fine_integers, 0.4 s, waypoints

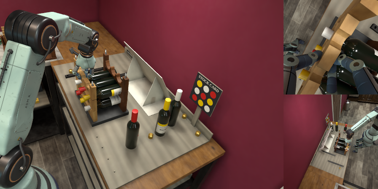R 361 422 217, -6 21 -98, 100 3 -5, 11, tips 0 -26 146, 5 6 146, -4 6 146. Base. Camera 127 -448 868, 44 62 -65, 86 -49 11
36133,42236,21700,-20603,-21116,-1591,1120,0,-2574,14574,507,588,14598,-447,578,14617,0,0,0

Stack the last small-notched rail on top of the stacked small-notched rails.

36120,42195,21431,-20602,-21124,-1579,3457,0,715,12775,-2947,-1718,10876,3007,-1716,10800,0,97,4
